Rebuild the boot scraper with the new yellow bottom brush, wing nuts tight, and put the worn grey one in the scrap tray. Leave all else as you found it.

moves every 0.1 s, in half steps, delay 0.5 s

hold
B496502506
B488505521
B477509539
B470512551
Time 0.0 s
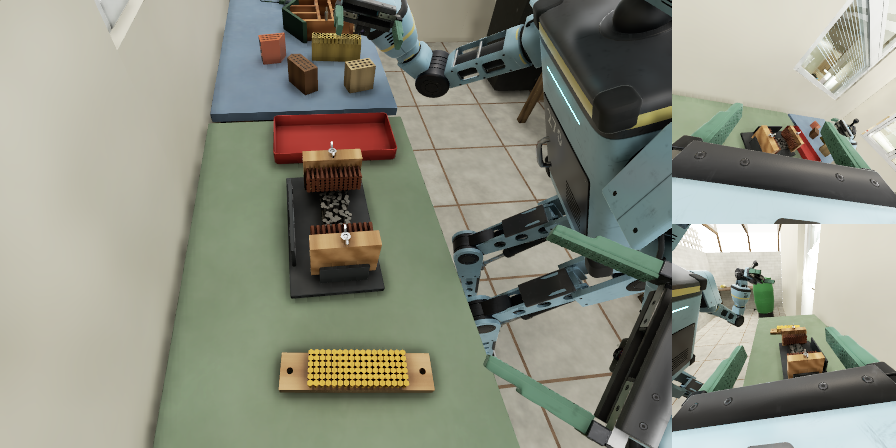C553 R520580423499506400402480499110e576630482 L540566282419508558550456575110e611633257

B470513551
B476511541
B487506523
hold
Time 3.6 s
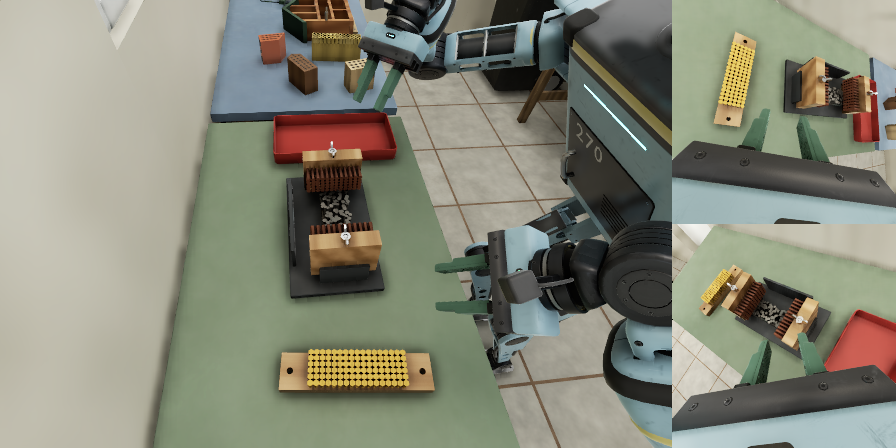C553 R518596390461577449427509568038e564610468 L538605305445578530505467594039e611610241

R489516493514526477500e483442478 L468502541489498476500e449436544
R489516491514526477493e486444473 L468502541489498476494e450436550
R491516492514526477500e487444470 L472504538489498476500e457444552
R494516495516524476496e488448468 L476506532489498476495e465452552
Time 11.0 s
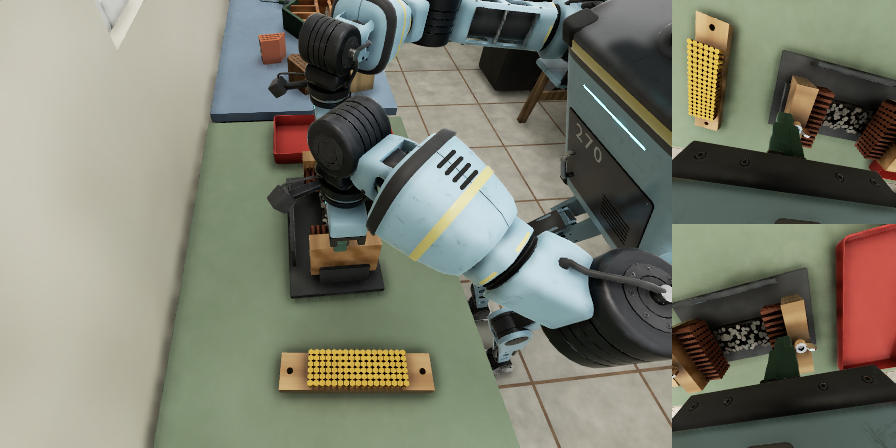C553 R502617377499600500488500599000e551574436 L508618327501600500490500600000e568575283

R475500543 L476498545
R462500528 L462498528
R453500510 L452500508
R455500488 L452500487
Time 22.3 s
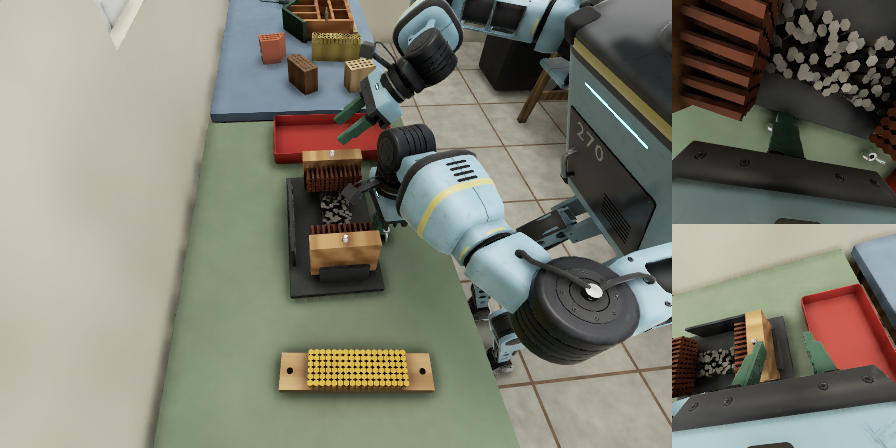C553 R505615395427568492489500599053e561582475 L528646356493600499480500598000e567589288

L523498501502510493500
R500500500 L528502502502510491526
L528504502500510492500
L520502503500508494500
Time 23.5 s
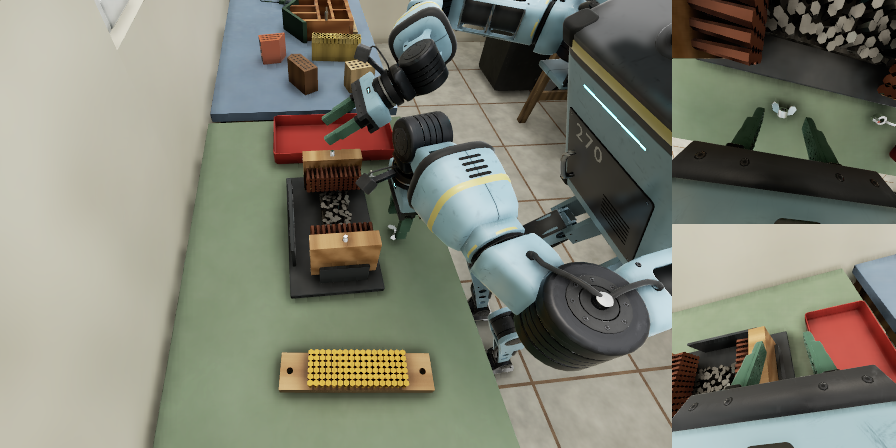C553 R500615394421561491489500599053e561582475 L537641357501600500490500600054e567588286

L492506500503500476500
L491508498504502472500
L493508498503502474500
L498516499
L500526500499500496497
L499530498500500500497
L498526501
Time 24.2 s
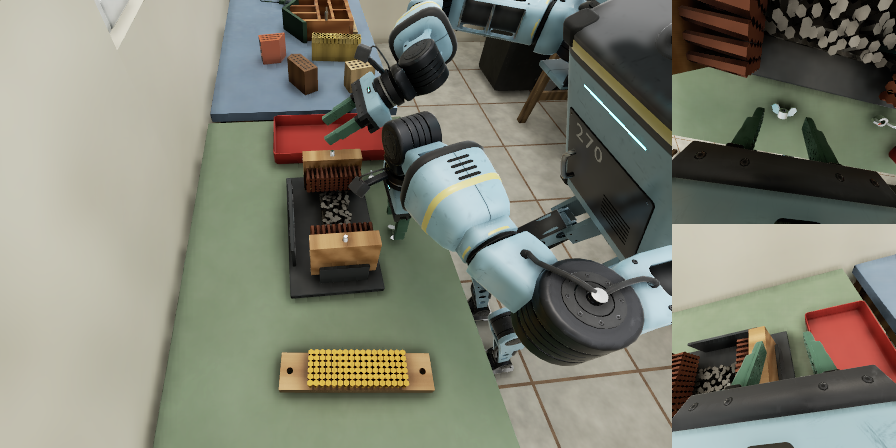C553 R500615394421561491489500599053e561582475 L536642357510599501490500600054e567589288

L500518500500500500500
L500506500
hold
L500498500500500500483
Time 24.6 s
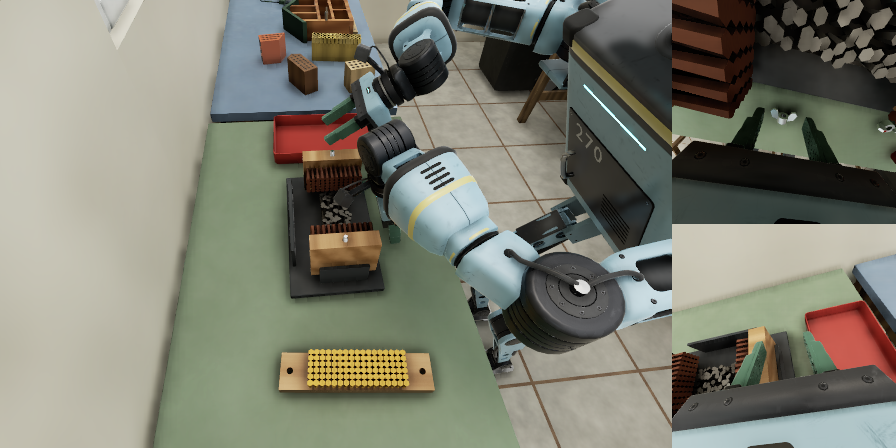C553 R500615394421561491489500599053e561582475 L536645357522598502491500600053e566591291

L500500500
hold
hold
L500500500500500500494
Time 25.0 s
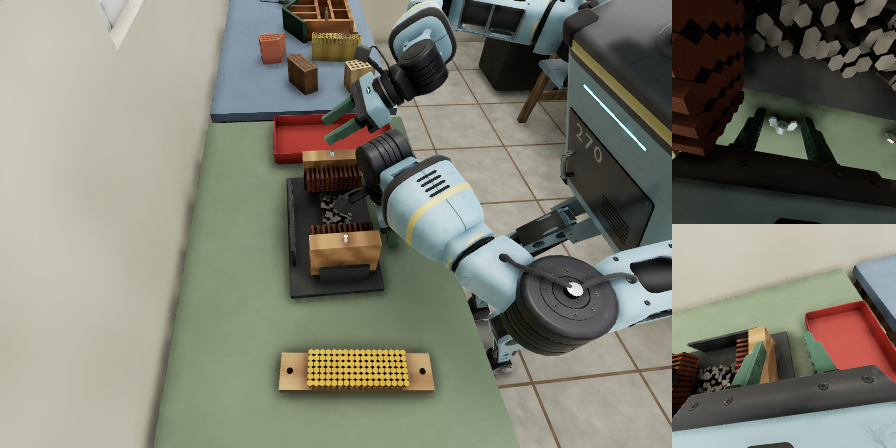C553 R500615394421561491489500599053e561582475 L536649357522598502491500600051e567593291

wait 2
L504488499501502504500
L507476496503506510500
L508476493507512517500
L508484491511516522500e513486452
L507488489512518528500
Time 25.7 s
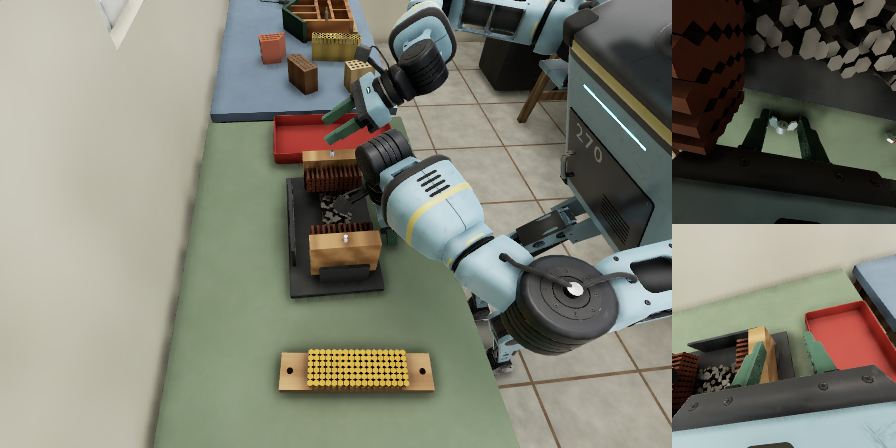C553 R500615394421561491489500599053e561582475 L535649357522598502491500600039e567593291

L507490488512520528500
L507492488512520528500
L507492488514520527500
L505496488514520527500
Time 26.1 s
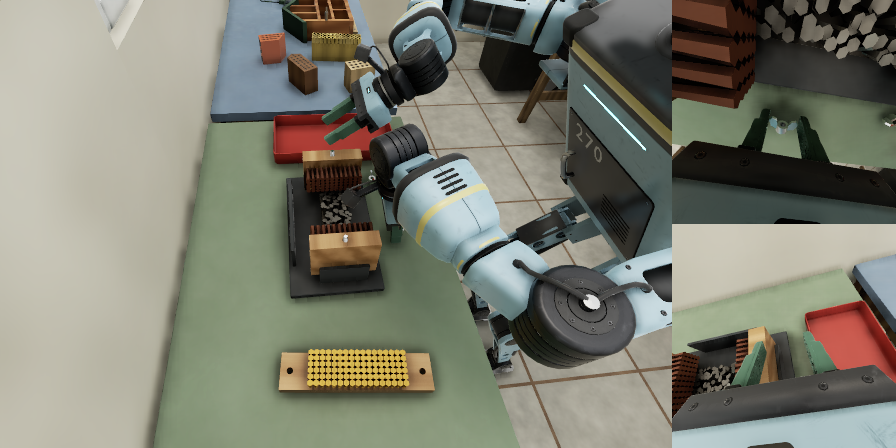C553 R500615394421561491489500599053e561582475 L537645356513599505498495600039e568592287

L505498488512520528500
L505500488512520528500
L505500488512518528500
L505500488513518530500
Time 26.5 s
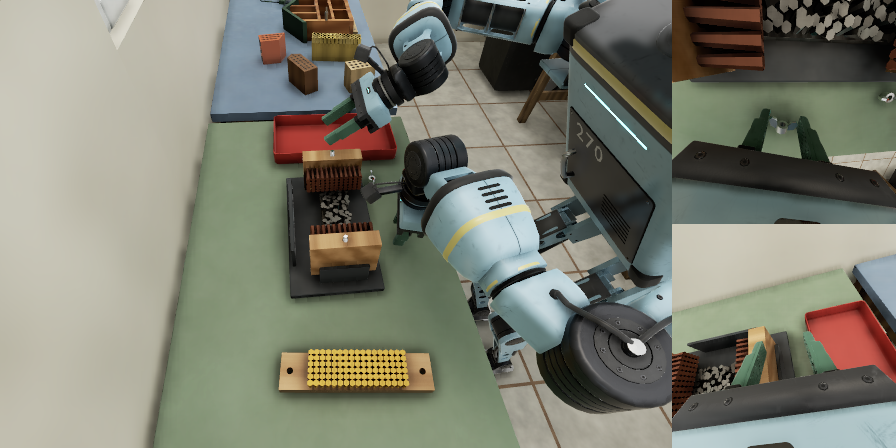C553 R500615394421561491489500599053e561582475 L538643353493599514514487598039e572590276

L505500488513520530500
L504500486512520528500
L504500486512520528500
L507500488512520528500
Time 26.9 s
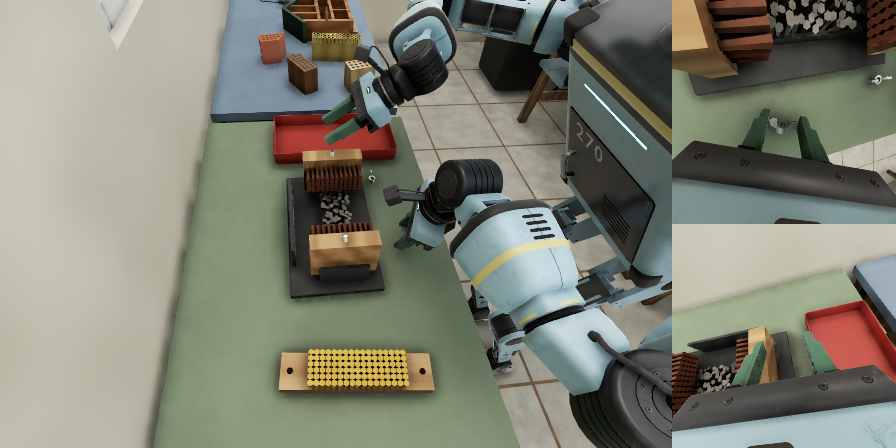C553 R500615394421561491489500599053e561582475 L539642351476593526531482593039e578592265

L507498488512520528500
L507498488512518528500e547508461
L507500489513518530500
L506500492513520530500
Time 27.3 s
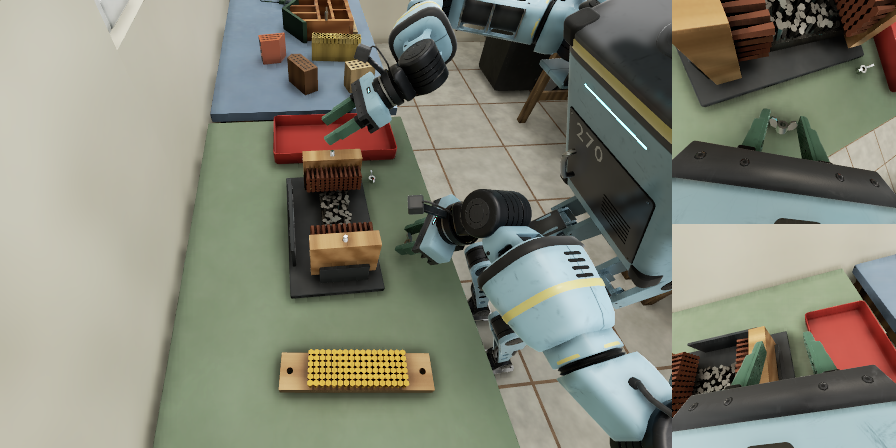C553 R500615394421561491489500599053e561582475 L540642348461583539548482586039e587596255

L504502493512520528500
L505510494512520528500
L503516497512518526500
L502520499510514520500
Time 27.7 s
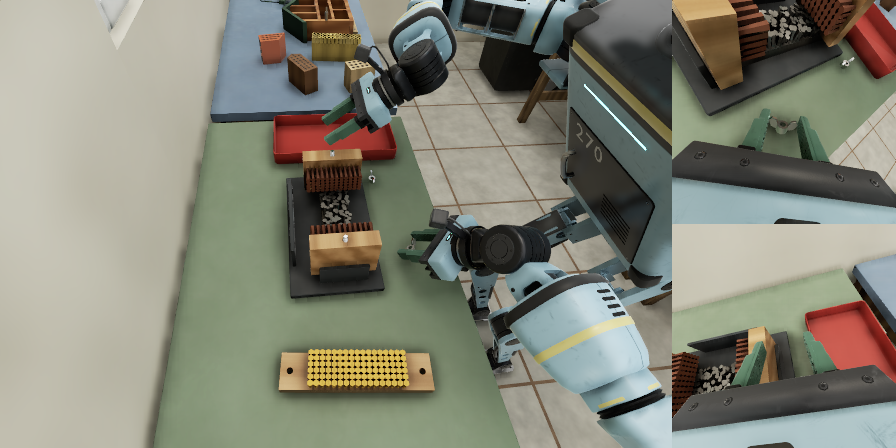C553 R500615394421561491489500599053e561582475 L542642345451569553563487576039e597599246

L501518502506508513500
L500512500
L500508500
hold
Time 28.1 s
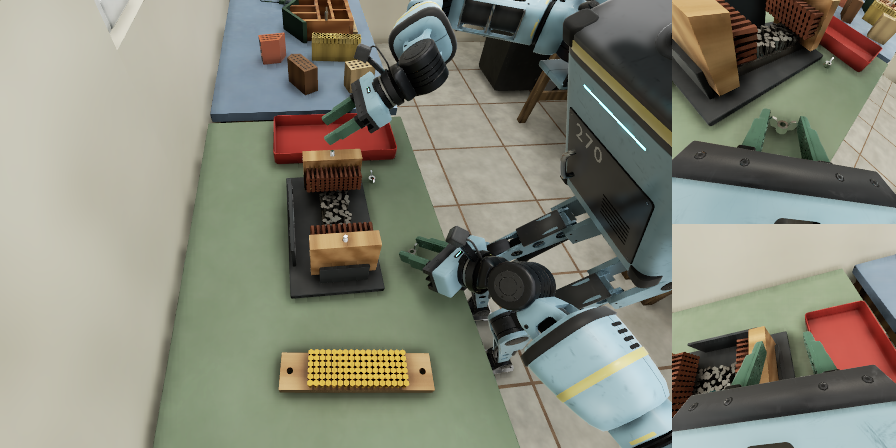C553 R500615394421561491489500599053e561582475 L543643344447553566576495565039e607602240

hold
L500506500
L500504500498500499513
hold
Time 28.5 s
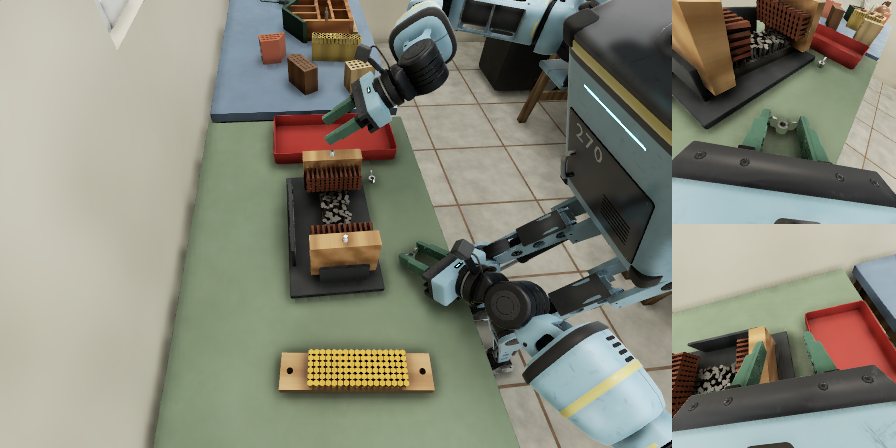C553 R500615394421561491489500599053e561582475 L543645344446545571579499561039e611605239

L498500501499500498500
hold
hold
hold
hold
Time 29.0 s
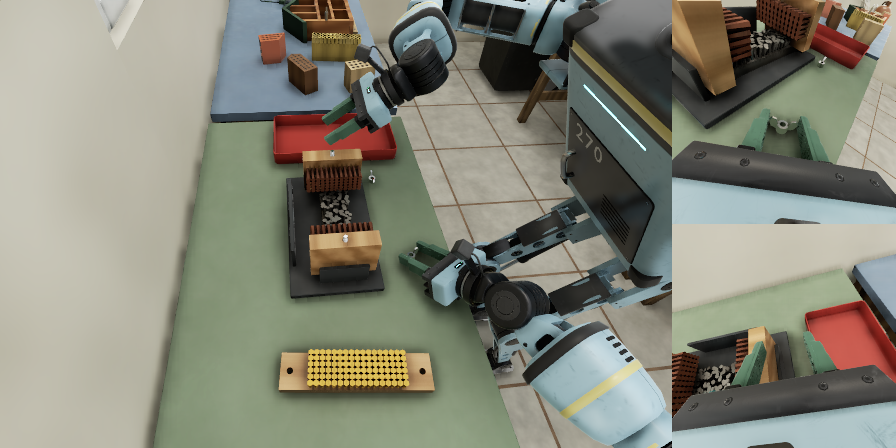C553 R500615394421561491489500599053e561582475 L543645344446545571579499561045e611605239

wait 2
R500498500 L500480500500496500500
R500494500 L500460500499492498500
R500490500 L497444497499482496500
R499488498 L494434495498470494500
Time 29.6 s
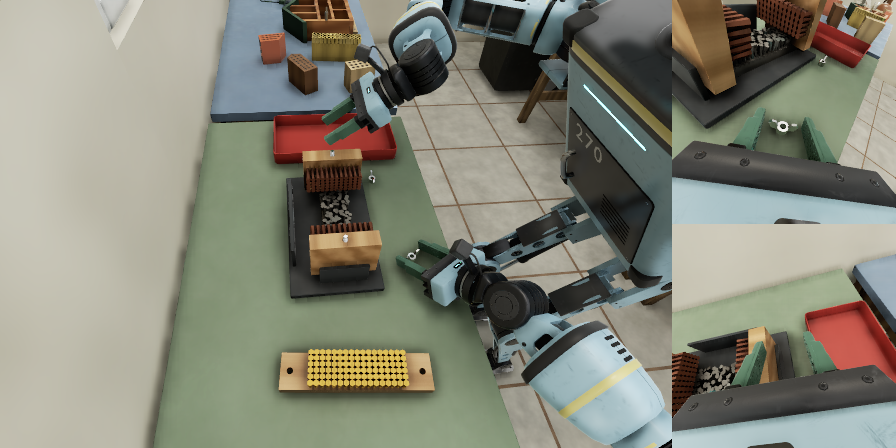C553 R500615394421561491489500599053e561582475 L543645344446546571579499561052e610605239

R500488494 L494430495496466495500
R501492489 L492430494496466495500e465490517
R501496483 L485438492498466494500
R502498479 L476446490498466494500
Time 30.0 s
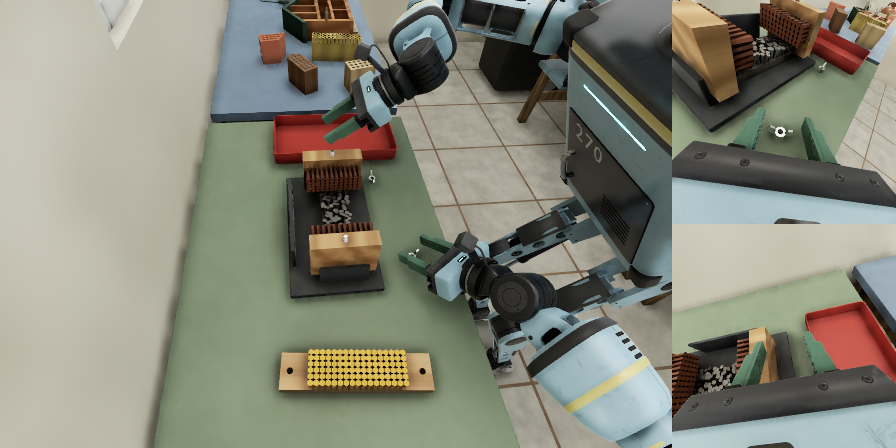C553 R500614394421561491489500599053e561582475 L543640344444547568577498564052e611604239

R503500474 L467458489496466493500
R503502474 L459468489496466493500
R503502474 L450478488498464494500
R501502477 L441486484496464495500e451490539
